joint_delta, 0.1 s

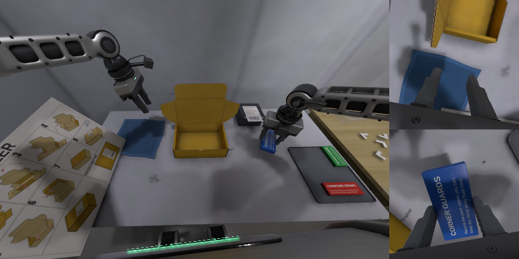R joints 92 68 -115 106 -96 68 -112, 398 -344 107, 0 0 -100, -49 -87 0, 53. L joints 99 36 -105 82 110 -72 -52, 513 139 225, -1 -25 -97, -100 7 0, 38. Torso joints 445. Base. Head -5 50. Camera 116 -7 545, 63 -6 -77, -9 -100 0

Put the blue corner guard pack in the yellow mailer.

R501402514491514509444490 L500500500500501499500500 E500499
